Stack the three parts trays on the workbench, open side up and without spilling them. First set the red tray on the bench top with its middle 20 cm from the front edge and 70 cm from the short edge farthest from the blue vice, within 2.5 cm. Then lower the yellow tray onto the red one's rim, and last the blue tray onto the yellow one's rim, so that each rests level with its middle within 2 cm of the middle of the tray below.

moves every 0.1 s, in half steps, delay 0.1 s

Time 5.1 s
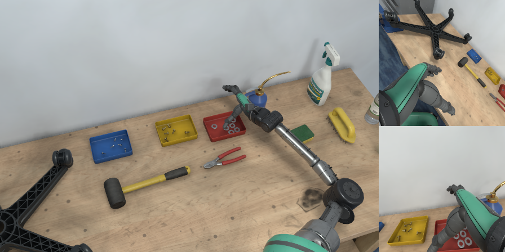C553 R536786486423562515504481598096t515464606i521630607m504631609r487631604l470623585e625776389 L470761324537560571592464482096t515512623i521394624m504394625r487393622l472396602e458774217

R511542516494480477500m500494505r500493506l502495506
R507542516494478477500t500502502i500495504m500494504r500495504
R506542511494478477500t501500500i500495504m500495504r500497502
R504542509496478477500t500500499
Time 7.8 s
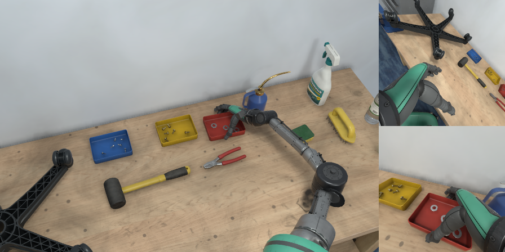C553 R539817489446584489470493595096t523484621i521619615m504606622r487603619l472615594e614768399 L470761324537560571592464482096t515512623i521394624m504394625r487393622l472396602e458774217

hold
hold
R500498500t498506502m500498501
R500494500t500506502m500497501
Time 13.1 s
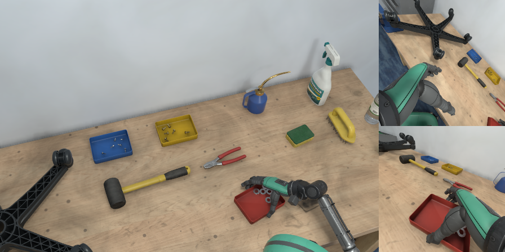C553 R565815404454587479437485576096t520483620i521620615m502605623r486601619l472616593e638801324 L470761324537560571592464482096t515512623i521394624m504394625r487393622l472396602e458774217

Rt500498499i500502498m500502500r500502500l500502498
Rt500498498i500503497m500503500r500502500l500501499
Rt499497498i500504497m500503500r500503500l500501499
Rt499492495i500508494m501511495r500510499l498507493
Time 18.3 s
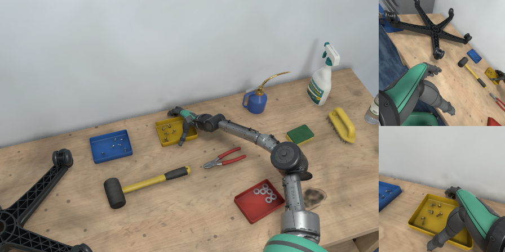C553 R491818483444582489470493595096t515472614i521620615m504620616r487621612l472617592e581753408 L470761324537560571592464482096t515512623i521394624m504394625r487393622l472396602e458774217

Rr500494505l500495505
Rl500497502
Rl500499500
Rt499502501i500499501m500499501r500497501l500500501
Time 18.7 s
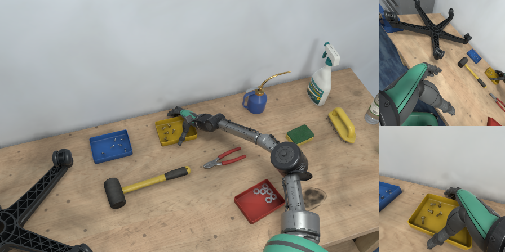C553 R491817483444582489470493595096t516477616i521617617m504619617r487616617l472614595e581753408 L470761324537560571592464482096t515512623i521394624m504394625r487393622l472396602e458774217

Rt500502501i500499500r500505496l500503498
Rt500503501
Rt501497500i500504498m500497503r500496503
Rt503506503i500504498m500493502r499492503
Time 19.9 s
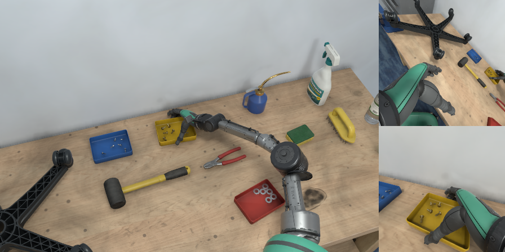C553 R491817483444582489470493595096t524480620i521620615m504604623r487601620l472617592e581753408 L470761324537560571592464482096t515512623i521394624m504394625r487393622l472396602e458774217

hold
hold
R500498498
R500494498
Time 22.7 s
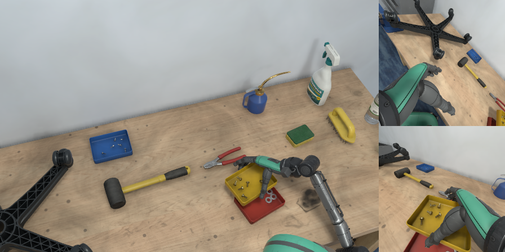C553 R558799413450582473440490580096t520477618i521620615m503601623r487599621l472617592e634806348 L470761324537560571592464482096t515512623i521394624m504394625r487393622l472396602e458774217

R545522455500498498500
R525528474
R510520490
R504508499
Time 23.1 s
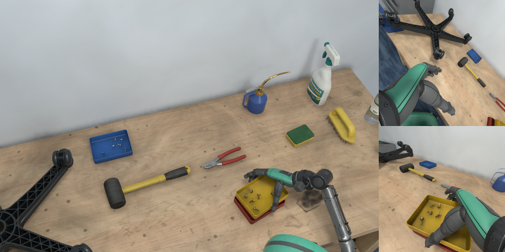C553 R566804405450582473440490579096t520477618i521620615m503601623r487599621l472617592e633808334 L470761324537560571592464482096t515512623i521394624m504394625r487393622l472396602e458774217

R502502500
hold
hold
hold
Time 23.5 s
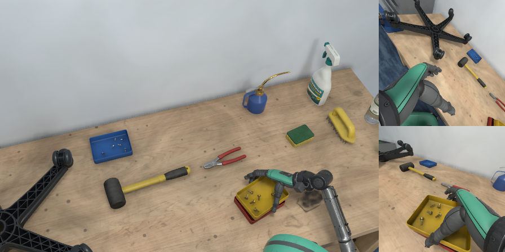C553 R566804405451582472439490579096t520477618i521620615m503601623r487599621l472617592e633809333 L470761324537560571592464482096t515512623i521394624m504394625r487393622l472396602e458774217

hold
R500506502497500504500
R498514502494502509500
R498518502494502509500
R500514502
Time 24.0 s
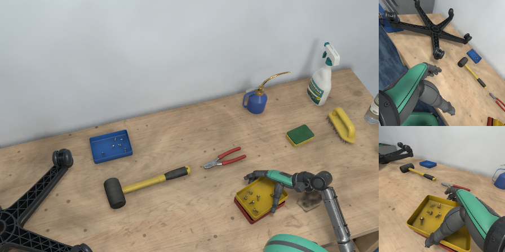C553 R566806406447580471440490580096t520477619i521620615m503601623r487599621l472617592e632809332 L470761324537560571592464482096t515512623i521394624m504394625r487393622l472396602e458774217

R500510500498500502500
R502508500
hold
R500502500
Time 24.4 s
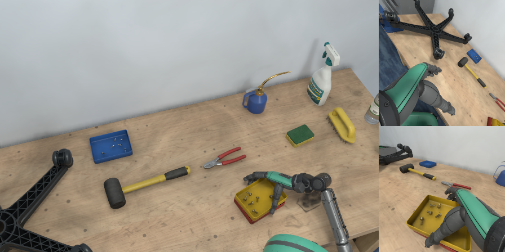C553 R566809406446579470441490580096t520477618i521620615m503601623r487599621l472617592e631810331 L470761324537560571592464482096t515512623i521394624m504394625r487393622l472396602e458774217

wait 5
Rt499503501m500498500r500497500
Rt500499500m500499500r500500501
Rt500499499i500501499m500501500r500501500l500501499
Rt500498498i500502498m500502500r500502500l500502498
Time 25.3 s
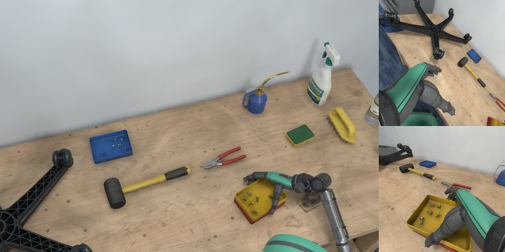C553 R565809406446579470441490580096t521477619i521620615m503602623r486600621l472617592e631810331 L470761324537560571592464482096t515512623i521394624m504394625r487393622l472396602e458774217

Rt499496497i500503497m500502500r500501500l499503497
Ri500504497m500503500r500502500l499503497
Rt498496497i500508494m501511498r500511498l499504496
Rt495493495m501516493r501518493l499505494
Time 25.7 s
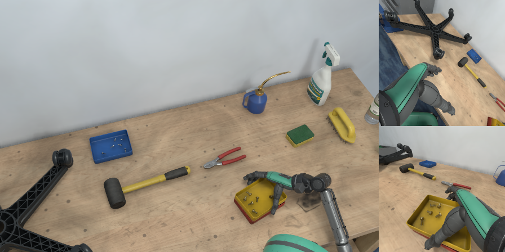C553 R565809406446579470441490580096t520473616i521623612m503605623r486602621l471620589e631810331 L470761324537560571592464482096t515512623i521394624m504394625r487393622l472396602e458774217

Rt493495496i500505496m501518490r501521489
Rt497498497l499503496
hold
Rt500502500l500500499
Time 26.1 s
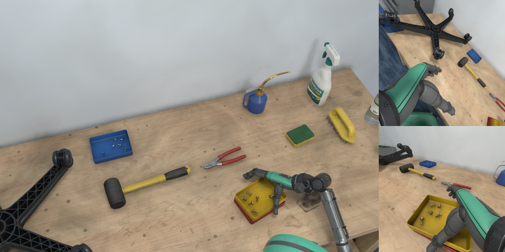C553 R565809406446579470441490580096t515468611i521630607m504624614r487624610l470624585e631810331 L470761324537560571592464482096t515512623i521394624m504394625r487393622l472396602e458774217

R500490500i500499501l500500501
R500470500t499502501i500498502l500499501
R493446503i500497503l501498502
R480426507t500500501i500496503l501498503
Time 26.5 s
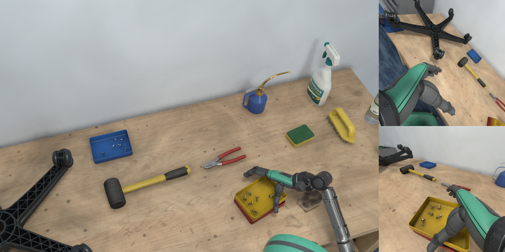C553 R566805406446579470441490580096t515470612i521628608m504624613r487625609l470623586e631810332 L470761324537560571592464482096t515512623i521394624m504394625r487393622l472396602e458774217

R465434514i500496503
R452462519t500499500
R456490518
R476498510
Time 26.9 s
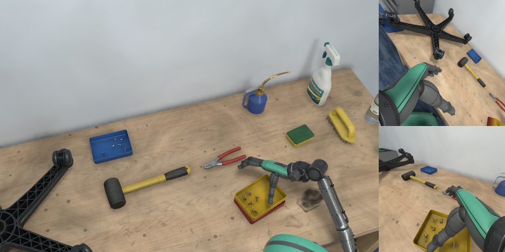C553 R558794409447579469440490580096t515469612i521624612m504624613r487625609l471620590e634807343 L470761324537560571592464482096t515512623i521394624m504394625r487393622l472396602e458774217

R493500503
hold
hold
Re516484493
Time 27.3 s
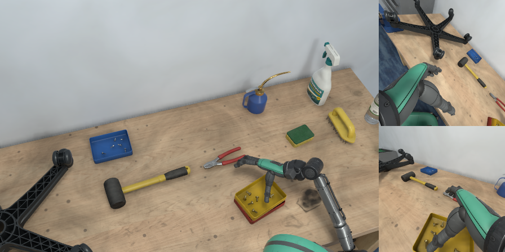C553 R556794410446579469440490580096t515469612i521624612m504624613r487625609l471619590e634806346 L470761324537560571592464482096t515512623i521394624m504394625r487393622l472396602e458774217

Re534460490
Re545442488
Re543436488
R500498500e539434489
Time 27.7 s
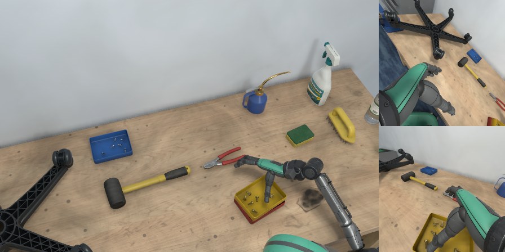C553 R556795410446579469440490580096t515469612i521624612m504624613r487625609l471619590e639799344 L470761324537560571592464482096t515512623i521394624m504394625r487393622l472396602e458774217

Re534434490
Re532430490
Re524442492
hold
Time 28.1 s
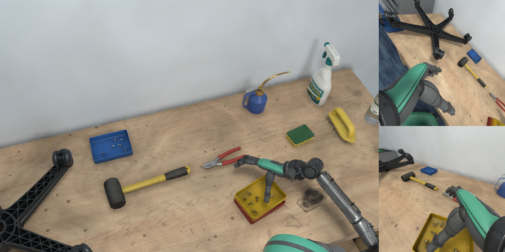C553 R556794410446579469441491580096t515469612i521624612m504624613r487625609l471619590e647786343 L470761324537560571592464482096t515512623i521394624m504394625r487393622l472396602e458774217

hold
hold
L500498500
R500498500e500498500 Le495502505
R500496500502500500500e500506500 L500496498e490508510
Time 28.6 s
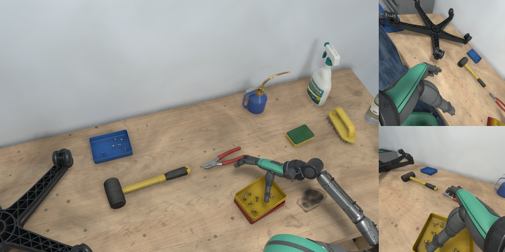C553 R556795410446579469441490580096t515469612i521624612m504624613r487625609l471619590e648782342 L470761324537560571592464482096t515512623i521394624m504394625r487393622l472396602e458773217

Re496516501 Le487514516
Re493526503 L500496500e484518521
Re491530504 Le479520527
R500498498e489534506 Le476522530
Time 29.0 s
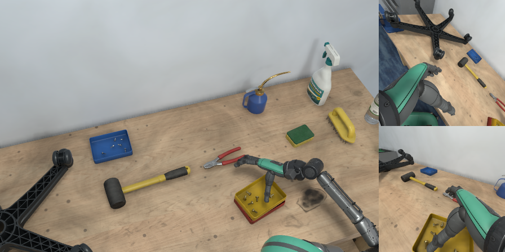C553 R556794410446579470441490580096t515469612i521624612m504624613r487625609l471619590e647784342 L470761324537560571592464482096t515512623i521394624m504394625r487393622l472396602e456776220

Re488536508 Le476522530
Re488534508 L500498500e478520530
Re488532510 Le478520528
Re490528510 L502500498e481518527
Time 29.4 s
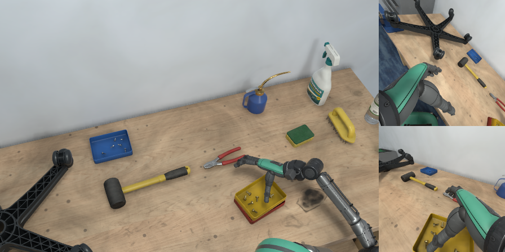C553 R556794410446579470441490580096t515469612i521624612m504624613r487625609l471619590e645791343 L470761324537560571592464482096t515512623i521394624m504394625r487393622l472396602e451780226

Re490522508 Le484514521
R500500500 L500500500
Re497510504 Le495506507
hold
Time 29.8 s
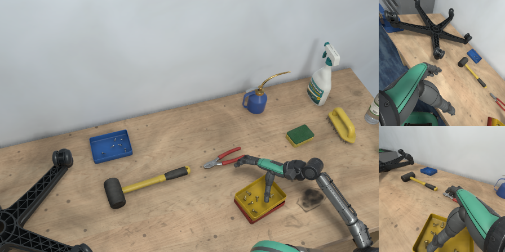C553 R556795410446579470441490580096t515469612i521624612m504624613r487625609l471619590e643796345 L470761324537560571592464482096t515512623i521394624m504394625r487393622l472396602e448783230

hold
hold
hold
hold
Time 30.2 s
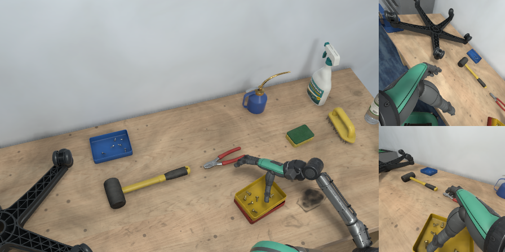C553 R556794410446579470441490580096t515469612i521624612m504624613r487625609l471619590e643797345 L470761324537560571592464482096t515512623i521394624m504394625r487393622l472396602e448784231

R471502511e493510533
R442502523e484520570
R413500536498502500500e471528602 Le501500496
R400500543e461524613
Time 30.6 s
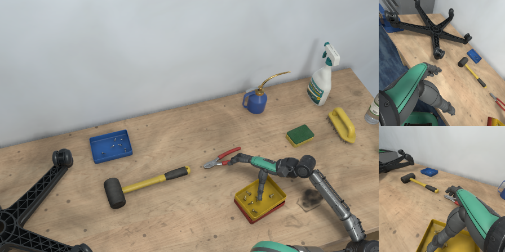C553 R549795413446579470441490580096t515469612i521624612m504624613r487625609l471619590e642799352 L470761324537560571592464482096t515512623i521394624m504394625r487393622l472396602e448784231

R391500544500506500500e453506613
R389498543502510498500e458482600
R389496543502512498500e450476596
R391500544500512500500
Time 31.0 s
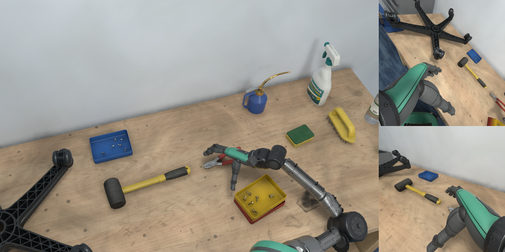C553 R527794422446579472444491582096t515469612i521624612m504624613r487625609l471619590e633800374 L470761324537560571592464482096t515512623i521394624m504394625r487393622l472396602e448783231

R389500545500512500500
R389502545500510498500
R389500543500510498500
R392500542500512500500
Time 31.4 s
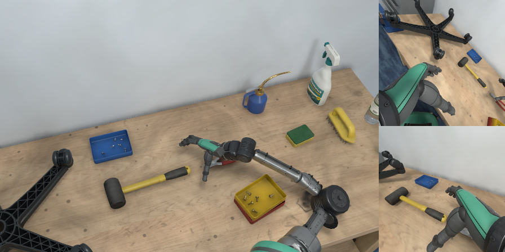C553 R505794431445580475449492586096t515469612i521624612m504624613r487625609l471619590e620791393 L470761324537560571592464482096t515512623i521394624m504394625r487393622l472396602e448783230

R391500544500512500500
R391502544500512500500
R389500543502512500500
R389500543502512500500
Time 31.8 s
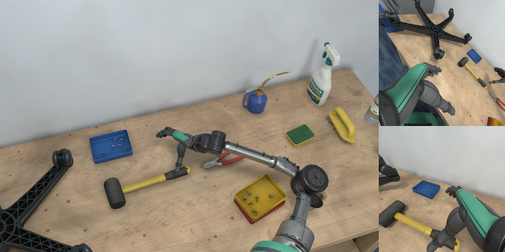C553 R483794440444580479456493590096t515469612i521624612m504624613r487625609l471619590e603781405 L470761324537560571592464482096t515512623i521394624m504394625r487393622l472396602e448783230

R391500546500510500500
R391502546500510498500e388462520
R391502544500512498500e382464507
R389502543500512500500e378466498
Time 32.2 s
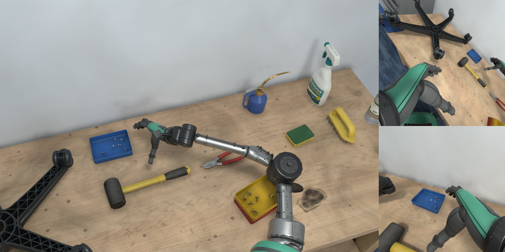C553 R460794449444581483462493592096t515469612i521624612m504624613r487625609l471619590e581771411 L470761324537560571592464482096t515512623i521394624m504394625r487393622l472396602e448783230

R391498544500512500500
R393506544500510500500
R400522541500508500500
R411540537502506500500
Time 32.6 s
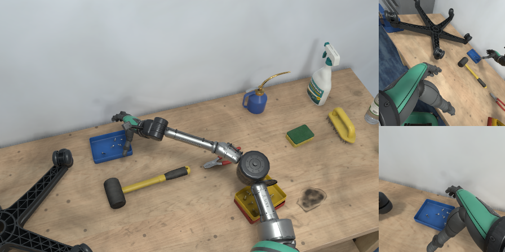C553 R438795458444582486468494594096t515469612i521624612m504624613r487625609l471619590e555765408 L470761324537560571592464482096t515512623i521394624m504394625r487393622l472396602e448784230

R444554525
R477554514
R498534508
R502512502
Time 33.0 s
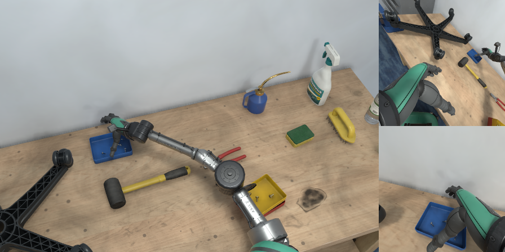C553 R428805462444582488469493595096t515469612i521624612m504624613r487625609l471619590e537770402 L469761324537560571592464482096t515512623i521394624m504394625r487393622l472396602e448784230

hold
hold
hold
hold
